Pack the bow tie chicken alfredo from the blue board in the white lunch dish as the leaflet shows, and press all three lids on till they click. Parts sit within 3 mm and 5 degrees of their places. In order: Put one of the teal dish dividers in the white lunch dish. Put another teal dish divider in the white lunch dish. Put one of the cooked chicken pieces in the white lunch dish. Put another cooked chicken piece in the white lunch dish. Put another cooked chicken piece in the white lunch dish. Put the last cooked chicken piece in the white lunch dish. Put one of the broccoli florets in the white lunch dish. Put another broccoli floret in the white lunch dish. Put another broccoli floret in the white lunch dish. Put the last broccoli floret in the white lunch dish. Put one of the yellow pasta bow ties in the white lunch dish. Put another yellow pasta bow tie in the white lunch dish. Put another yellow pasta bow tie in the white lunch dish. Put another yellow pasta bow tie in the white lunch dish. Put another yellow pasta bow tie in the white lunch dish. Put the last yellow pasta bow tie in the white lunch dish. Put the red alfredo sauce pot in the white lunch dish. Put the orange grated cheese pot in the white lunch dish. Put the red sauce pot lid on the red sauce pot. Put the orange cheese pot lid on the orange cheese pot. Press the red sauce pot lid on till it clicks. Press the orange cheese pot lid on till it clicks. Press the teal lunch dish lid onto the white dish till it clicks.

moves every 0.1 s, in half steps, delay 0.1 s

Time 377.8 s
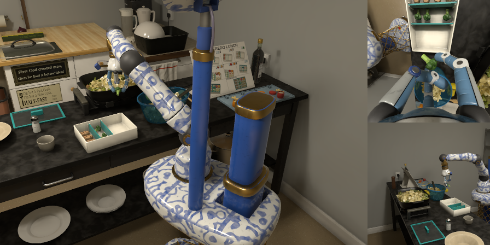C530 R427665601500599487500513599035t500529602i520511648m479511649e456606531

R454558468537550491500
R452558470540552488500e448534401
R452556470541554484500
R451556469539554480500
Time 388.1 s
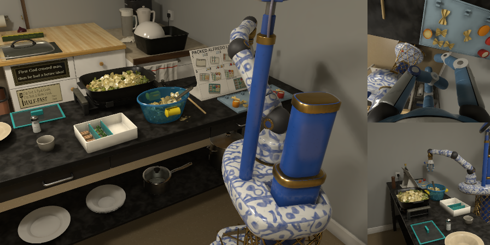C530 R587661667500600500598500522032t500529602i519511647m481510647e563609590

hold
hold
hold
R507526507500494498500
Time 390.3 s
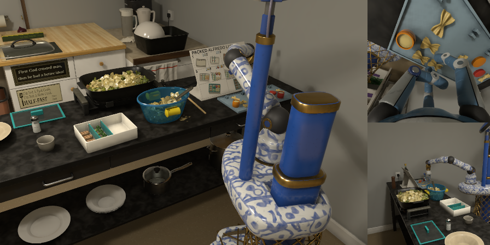C530 R595697678507600505581491558032t500529602i518511647m481510647e561622600

hold
hold
R491524507
R481550514
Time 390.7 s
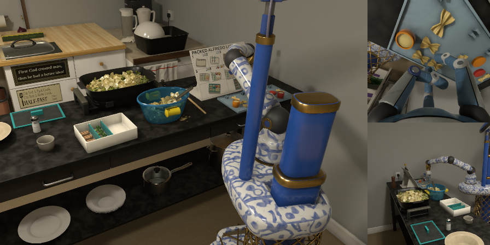C530 R594699679507600505581491558032t500529602i518511647m481510647e561623600

R483560511
R492552505
R498536500
R498522500
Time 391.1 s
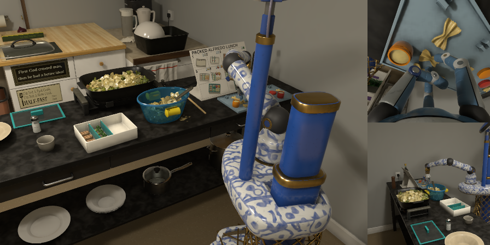C530 R592710680507600505581491558032t500529602i518511647m481510647e560629603

R500514500500500500500
R500512500
hold
R500504498m501501500
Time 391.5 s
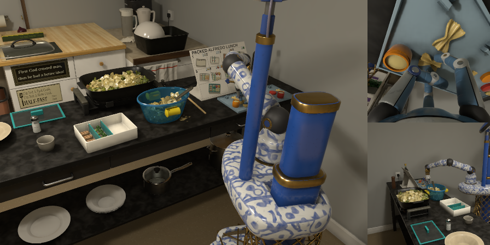C530 R592712681507600505581491558032t500529602i518510646m481510647e560630603

hold
Ri499500500
R500504500m501501499
Ri498499501
hold
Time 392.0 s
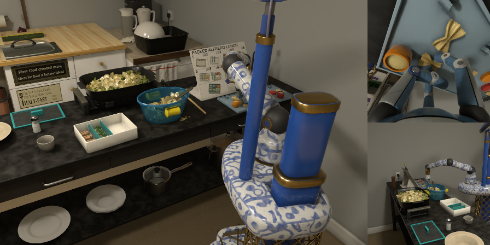C530 R592712681507600505581491558031t500529602i518511646m483511646e560629603

Ri498499501m499500500
hold
Rm499499501
hold
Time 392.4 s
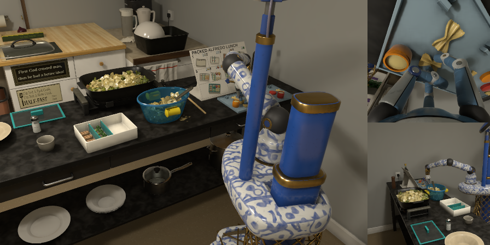C530 R592712681507600506581491558031t500529602i517510647m482511647e560629603

R500502498
R500500498
Ri499500500
hold
hold
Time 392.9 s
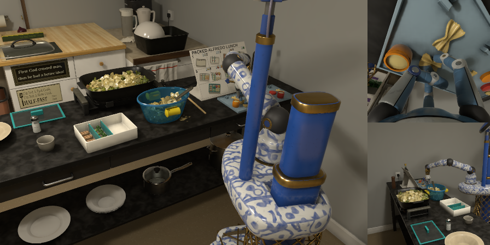C530 R591712680507600505581491558030t500529602i516510647m482510647e560629603

Ri497498500m503499500
Ri498497500
Ri498497500m503498500
Ri497497500m503498500
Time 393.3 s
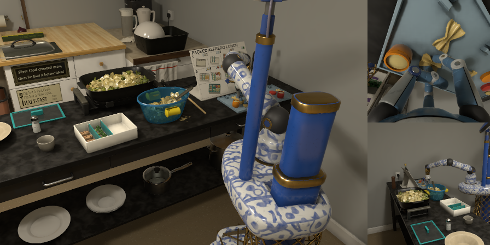C530 R592712680507600505581491558027t500529602i515508647m484509647e560629603

Ri497497499
Ri496497499m503499500
Ri496498498m505498499
Ri497500498m506498498
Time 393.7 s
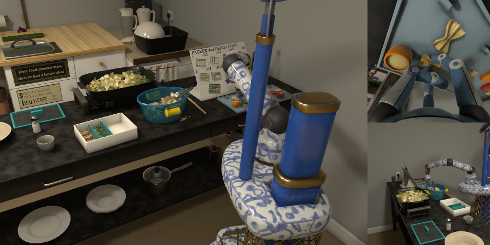C530 R592712680507600505581491558024t500529602i513506647m485508647e560629603

Ri498502499m507498497
Ri498504499m507499497
Ri497504499
Ri496504499m506500498
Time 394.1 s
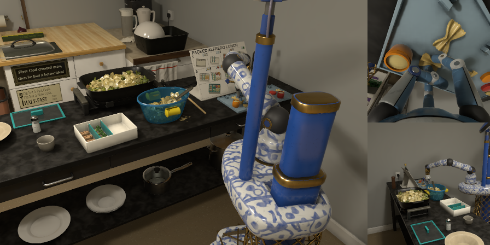C530 R591712680507600505581491558025t500529602i515508647m487508647e560629603

R502494500i495502499m505500498
R500468498i494501498m504499498
R498436496500502500500i494499498e499476488
R493414487500508500500e494466478
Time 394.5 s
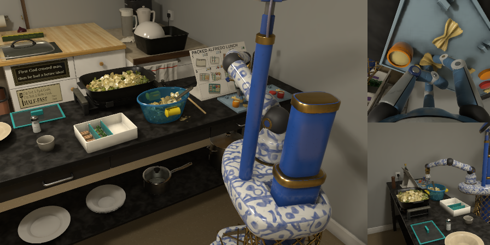C530 R591703680507600505582491557025t500529602i514510647m487508647e560626602

R486406475500516500500e489456469
R481406465500524500500e485456463
R479408460498528500500e483458461
R476410458498528500500e484460459
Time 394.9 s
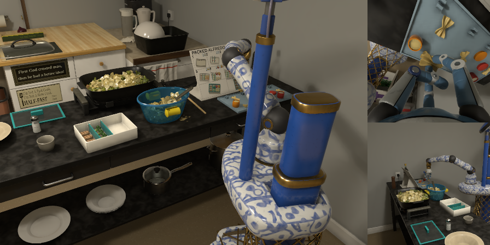C530 R588686673508600504589491545025t500529602i514509647m487508647e557617594

R476412458498528500500e486462459
R476412458498528500500
R479418460498524500500
R483436467498518498500
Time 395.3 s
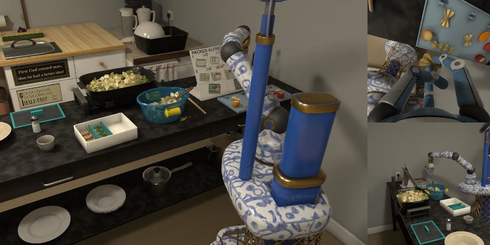C530 R583667664508600503596492527025t500529602i514509647m486508647e555609585

R488456479498510498500
R493476491498506500500
R498492496
hold
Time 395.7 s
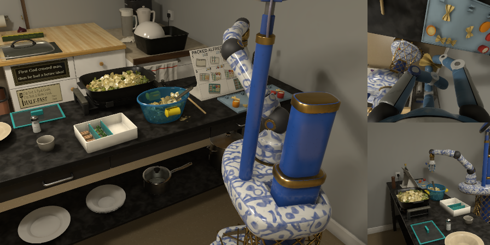C530 R582661661508600502597491522025t500529602i514509647m487508647e555607582

hold
hold
B500502503
B501508511
B503517524
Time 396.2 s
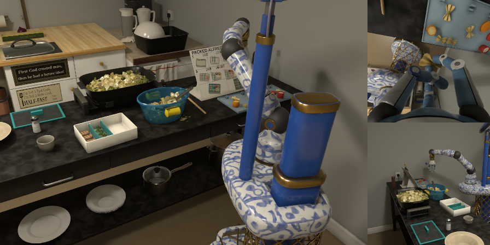C530 R580662661508600502597492522025t500529602i514509647m487508647e553607582

B504526538
B505534549
B505541559
B506546567
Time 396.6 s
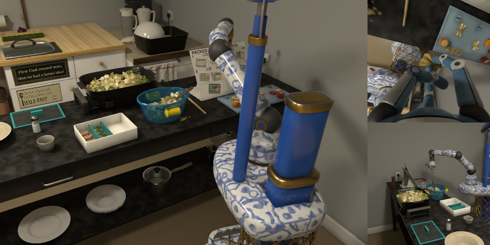C530 R551661657508600503594492534025t500529602i514509647m487508647e531607574

B506551574
B506553577
B506556579
B506554577
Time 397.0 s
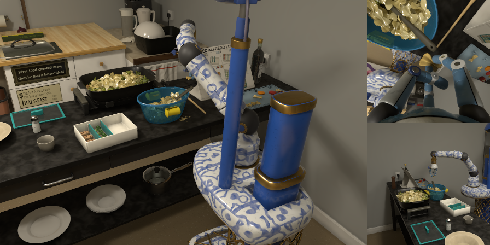C530 R501662642507600504584492553025t500529602i514509647m487508647e498607555

B506552574
B505547568
B505541559
B505533548
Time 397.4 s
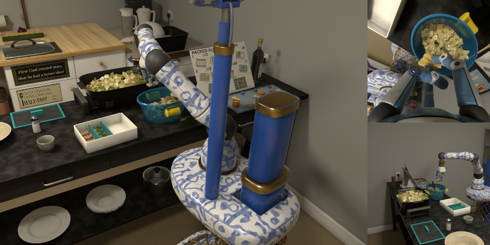C530 R456662616507600506571491570025t500529602i514509647m487508647e473607532

B504526537
B502517524
B501508512
hold
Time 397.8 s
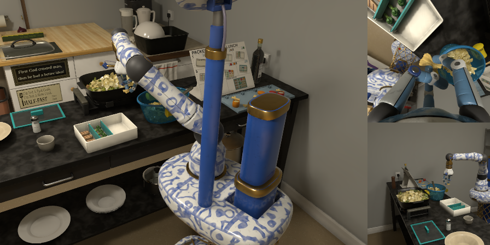C530 R438661601506600507564491576025t500529602i514509647m487508647e464607522

hold
hold
hold
hold
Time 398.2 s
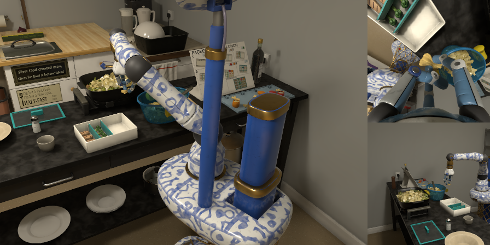C530 R438662601506600506564491576025t500529602i514509647m487508647e464607522

R498526492494504494500
R496552481487510487500
R492570476480514480500
R493576474475518477500
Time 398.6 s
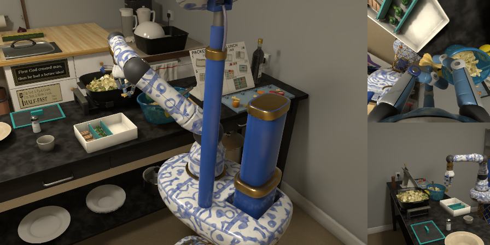C530 R437669599512599500567492574025t500529602i514509647m487508647e461612525

R493582474471520475500
R494582472471520475500
R494578472472518477500
R495574475474516481500
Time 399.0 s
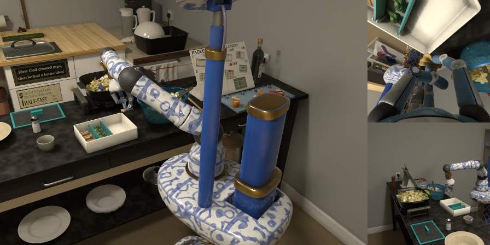C530 R436686592529593478575492565025t500529602i514509647m486508647e455626535

R496560481481512488500
R497540486487506494500
R498518492e501508513
hold
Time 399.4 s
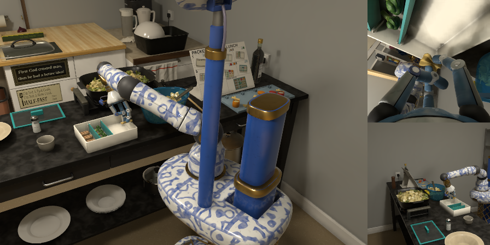C530 R436697588535587464579494561025t500529602i514509647m486508647e454633540

hold
hold
R502500501500502500500
hold
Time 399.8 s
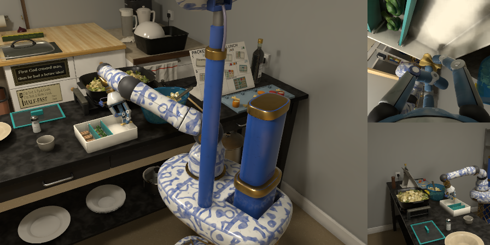C530 R436697588534587464579494561025t500529602i514509647m486508647e454633540

hold
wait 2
R500498500
R498498499
hold
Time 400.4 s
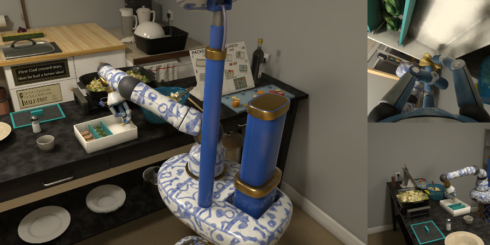C530 R436697588534587464580494560025t500529602i514509647m486508647e454633540

hold
hold
R498524499501502498500
R498548499501504498500
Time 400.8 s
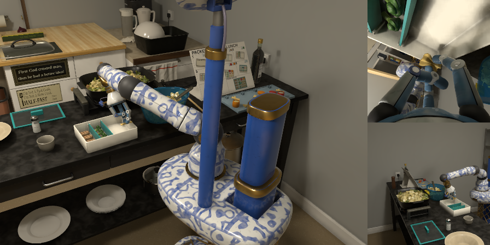C530 R435697588534587464580494560025t500529602i514509647m486508647e454634540

R498556499
R500546500
R502534501
R503522499
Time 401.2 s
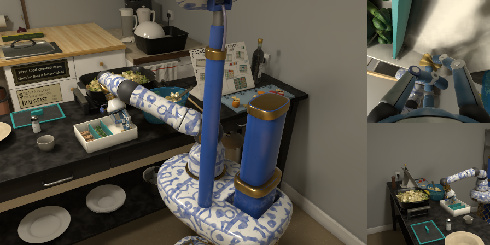C530 R435708588534586463581493559025t500529602i514509647m486508647e452638541

R508512498
R511506498502500501500
R508502498
hold
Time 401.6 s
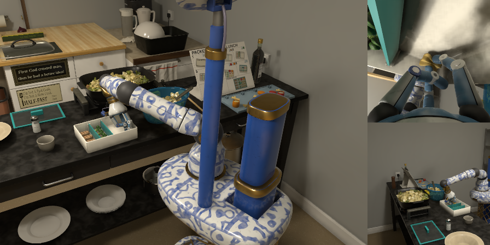C530 R437711587534587464581493558025t500529602i514509647m486508647e452638540

hold
Ri503502500m497502500
hold
hold
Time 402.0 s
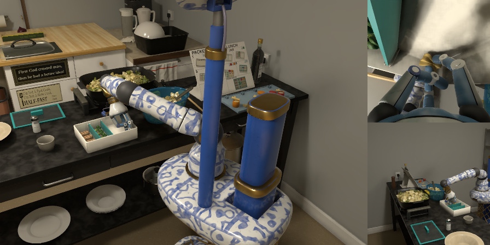C530 R437711587534587464581493559027t500529602i515510647m485509647e452638540

Ri503501500m497502500
Ri503501500m496502500
Rt500499499m497501500
Rt500499500
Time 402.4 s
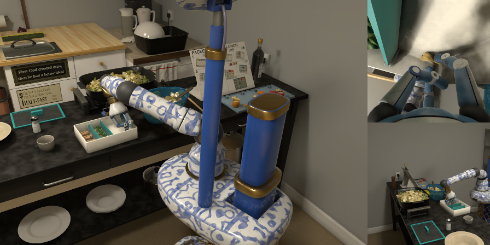C530 R437711587534587464581493559032t500529602i518512647m482511647e452638540

Rt500500501i501500500
hold
hold
R500468500
R504438498503500502500
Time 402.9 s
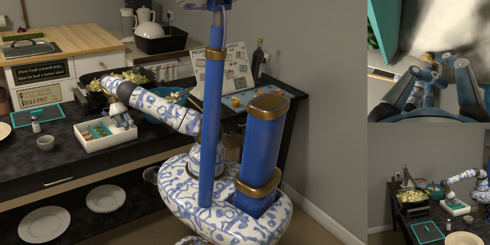C530 R437708587534587464581493559033t500529603i520512647m481511647e452636539

R519428489516500515500e510424440
R536438480531502529500e518394393
R551456473541502536500
R556476472543502537500
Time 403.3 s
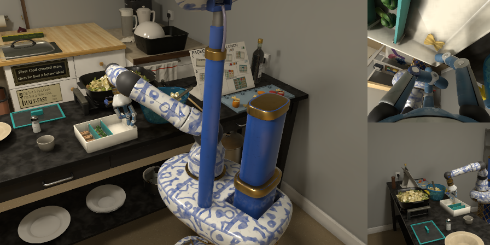C530 R443696585516597481582497556033t500529603i520512647m481511647e457616521

R549490475536500530500
R538496481526500519500
R521498490513500509500
hold
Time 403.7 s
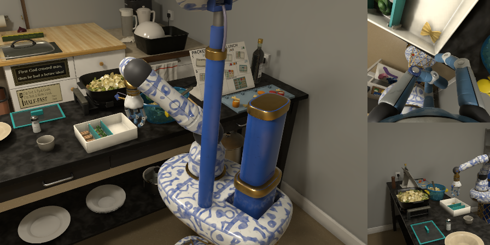C530 R450695581499600500583501556033t500529603i520512647m480511647e467603507

hold
hold
hold
R499494497489482498500
